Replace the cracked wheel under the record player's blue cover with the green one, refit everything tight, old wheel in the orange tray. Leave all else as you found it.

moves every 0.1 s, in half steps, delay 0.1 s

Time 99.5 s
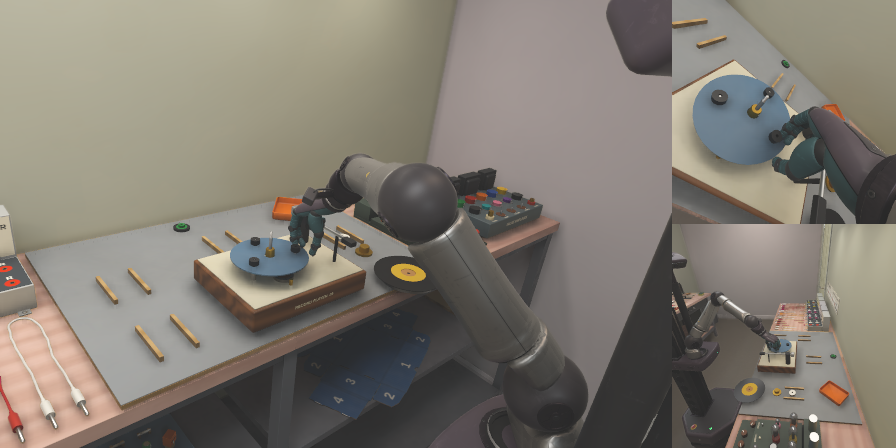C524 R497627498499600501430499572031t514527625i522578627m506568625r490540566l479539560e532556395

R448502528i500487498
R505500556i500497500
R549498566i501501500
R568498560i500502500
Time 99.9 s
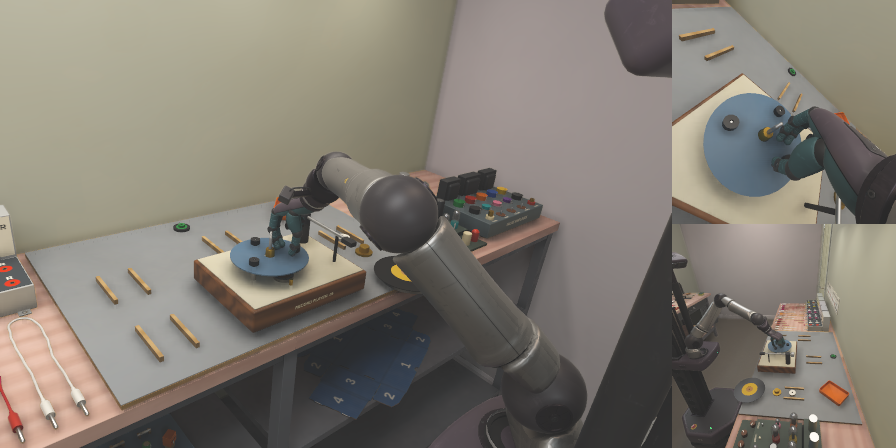C524 R488628499500600500429500570025t515526625i524565625m506568625r490540566l479539560e528560398

R569498518t491502499
R554498468t484504499
R498498416t493505498
R452498408t499501499
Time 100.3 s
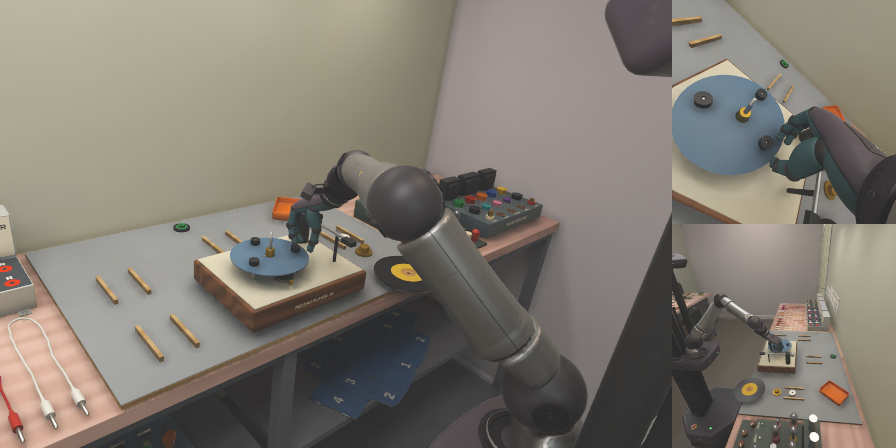C524 R498628504500600500429500571027t515525625i524567625m506568625r490540566l479539560e531558401

R427500454t501500500
R430502504i501488498
R448502528i500487498
R498502551i500496500m502498500
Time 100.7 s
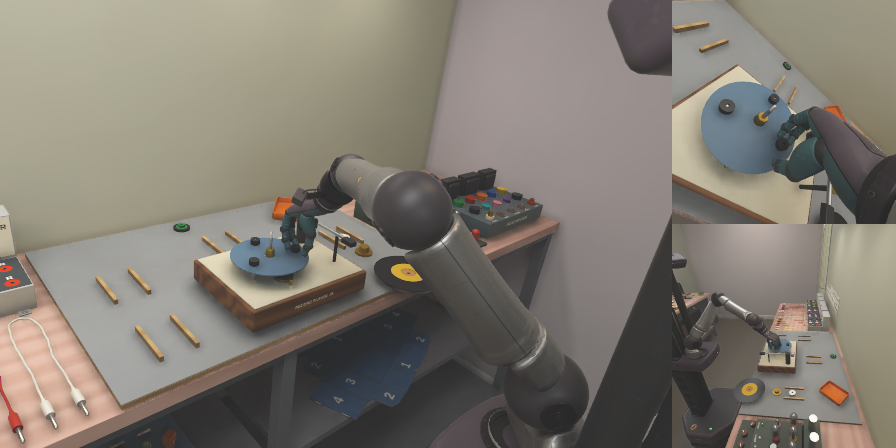C524 R491627497500600500430500572028t515526624i524569625m505569625r490540566l479539560e530558394

R548498564i500501500
R567498559
R569498518t491502500i500502500e527478514
R557498468t484504500
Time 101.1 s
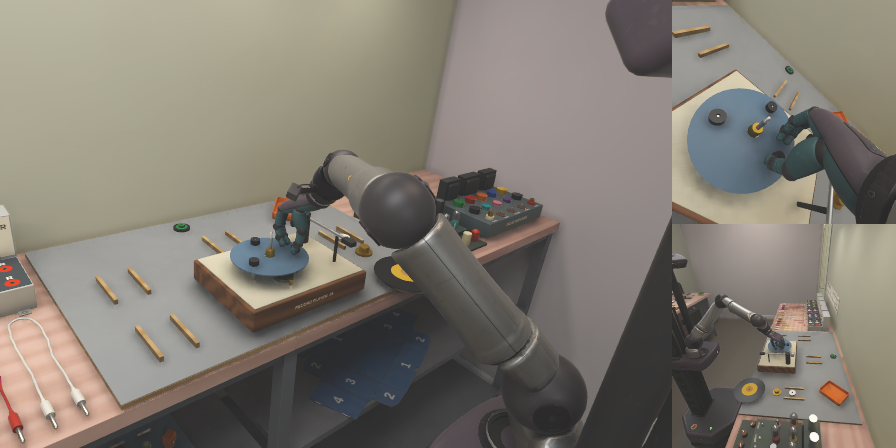C524 R491628503500600499428501570029t531523624i524567625m507567625r490540566l479539560e528560402

R499498418t492505499
R452498408t499501500
R426500452
R429502502t501500500i501487499
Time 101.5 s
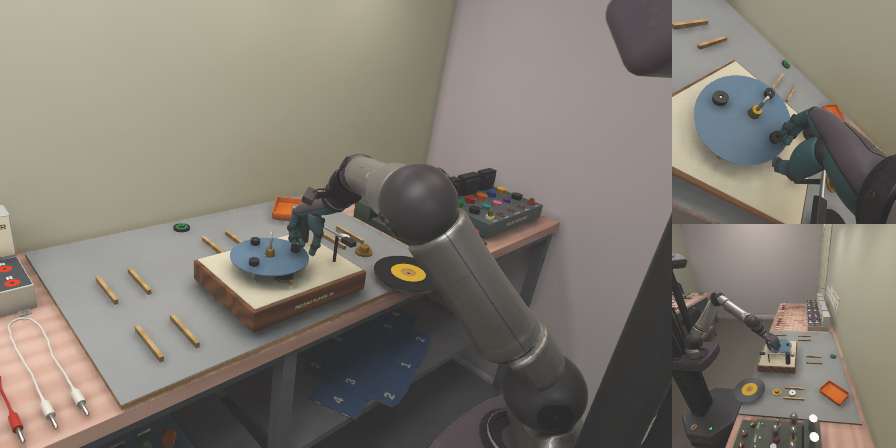C524 R497627498500600501430499571031t514526624i523578626m506567625r490540566l479539560e533556395

R446502529t501500500i500487498
R497502549i500495499
R548498564i500501500
R568498560
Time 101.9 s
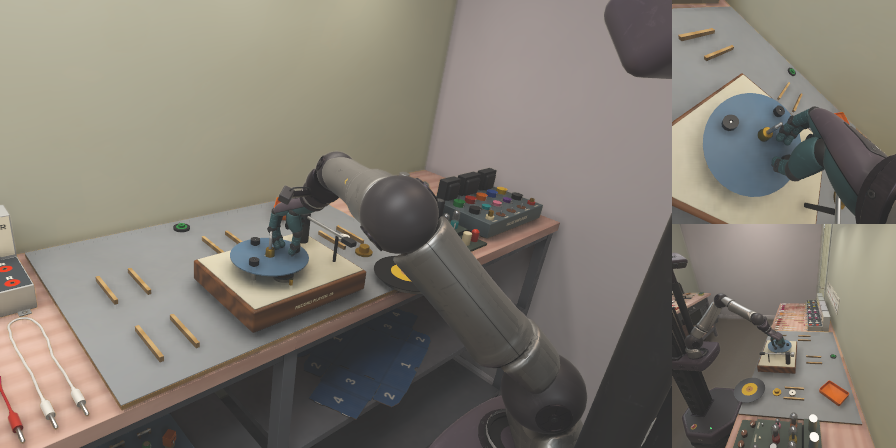C524 R488628499500600500429500570025t515526624i524565625m507567625r490540566l479539560e528560398

R569498518t492502500
R554498468
R498498416t493505499
R452498408t499501499
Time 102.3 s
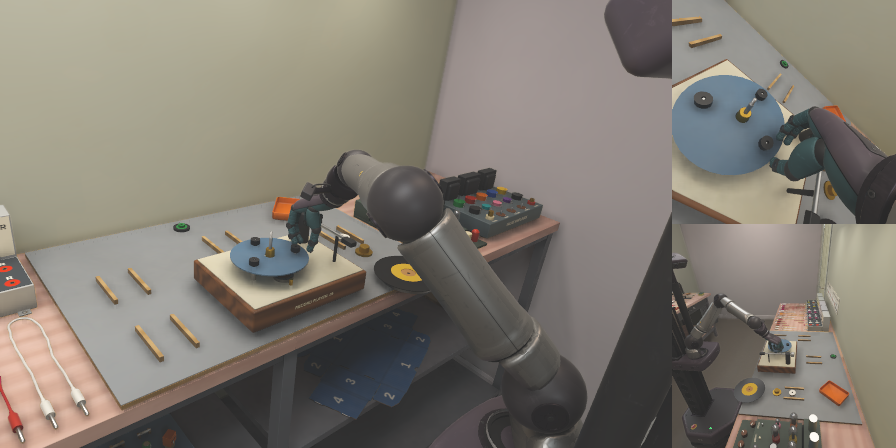C524 R498628504500600500429500571027t516525625i524567625m507567625r490540566l479539560e531558401

R427502454
R426502499i500487498
R434502511i499488498
Ri500498500
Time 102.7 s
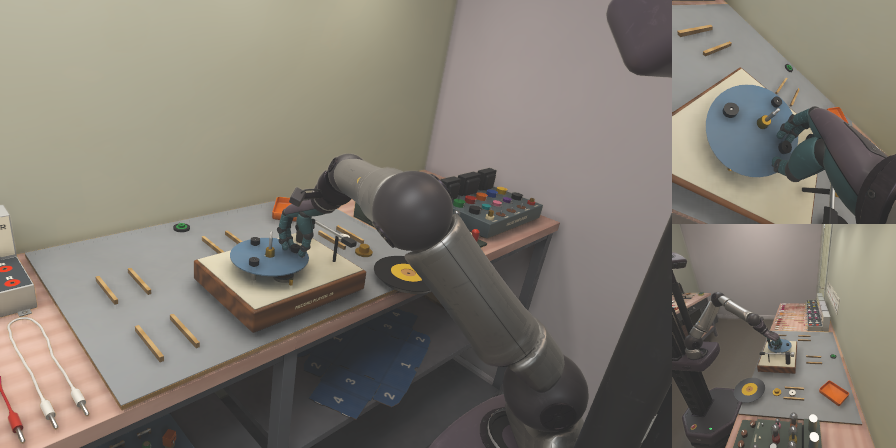C524 R490628496500600500430500571027t514526624i524568625m506570626r490540566l479539560e530558394

Ri500501501
Ri500502501
hold
hold
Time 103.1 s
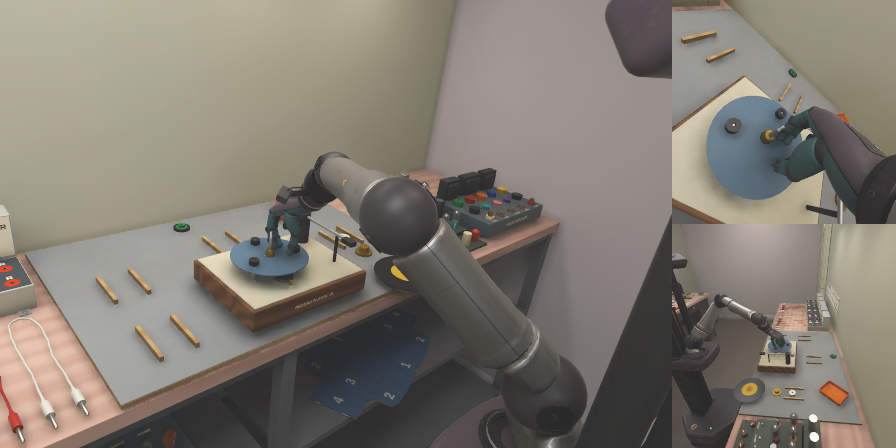C524 R486628498500600500429500570026t515526624i524567626m507567625r490540566l479539560e527561396

hold
hold
R504498502
hold
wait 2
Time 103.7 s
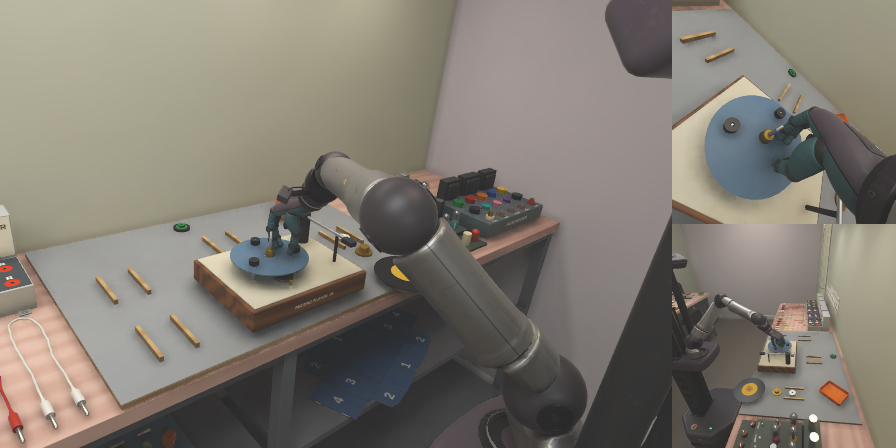C524 R486628498500600500429500570026t515526624i524567626m507567625r490540566l479539560e528561396

R518500519
R534500537
R556498558e512494552
R569498557t497501500
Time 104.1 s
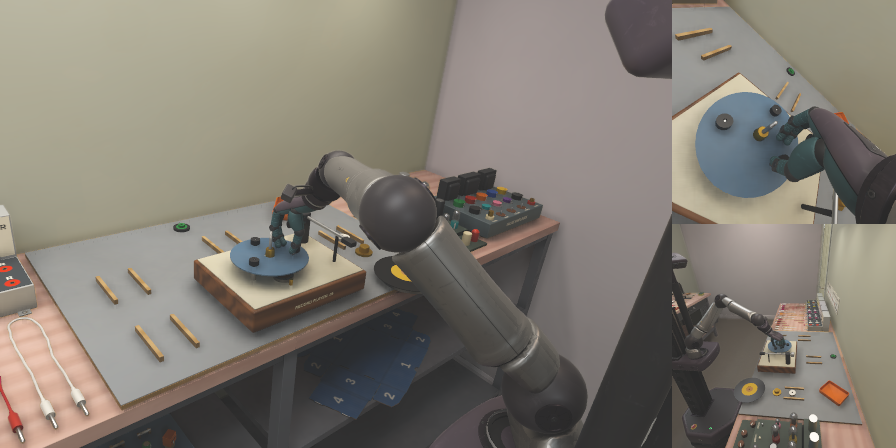C524 R488628501500600499429500570027t521525624i524567626m507567625r490540566l479539560e528561399

R572498518
R560498468t480505500
R499498418
R450498406t499501500
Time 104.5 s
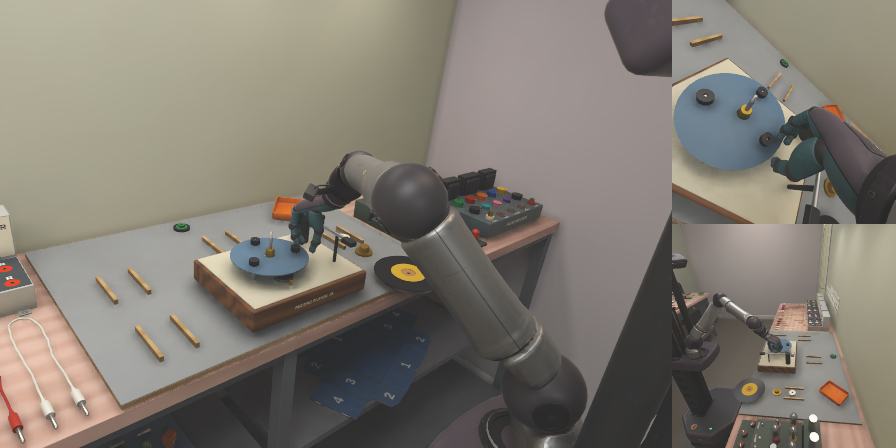C524 R499628502500600500429500571026t514526624i524567626m507567625r490540566l479539560e531557402

R427500454i501498499
R421502496i503490498
R457502533t501500500i501492498m501494498
R510498559i500499500m500498499
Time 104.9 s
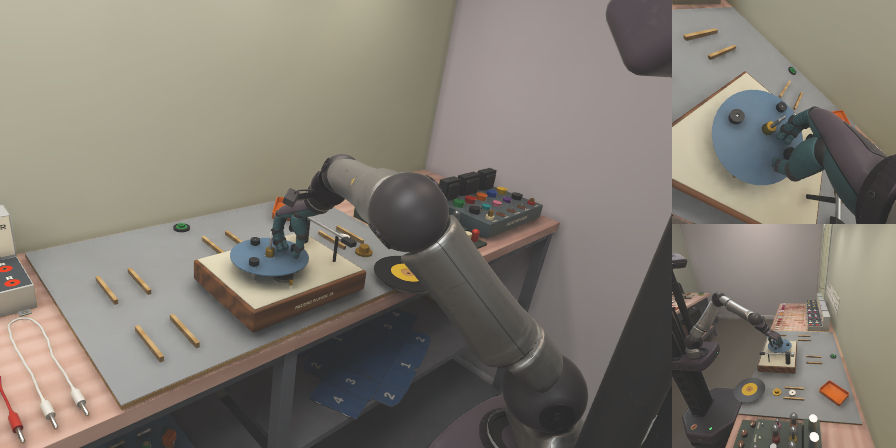C524 R488628496500600500429500571026t514526624i524567625m506568626r490540566l479539560e530558394

R549498566
R567498559
R569498518
R557498468t485505500
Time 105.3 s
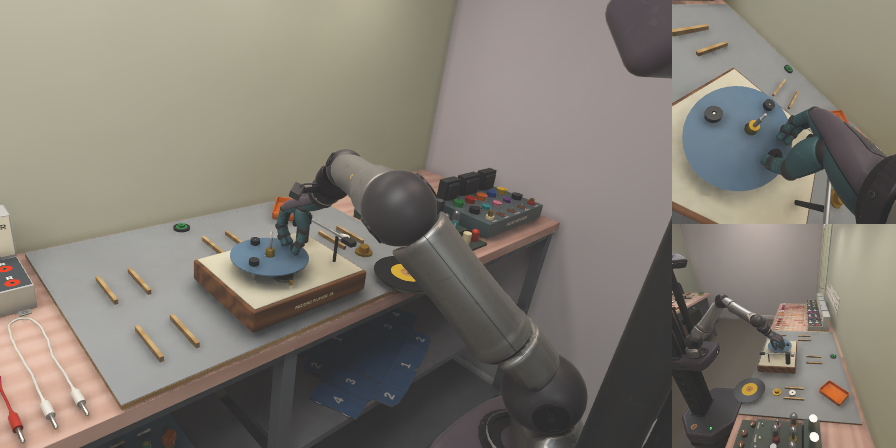C524 R493628504500600499429501570033t528519625i524567625m506567625r490540566l479539560e529560402

R499498418t492505499
R452498408t498501500
R427500454
R429502502t501500500i502488498
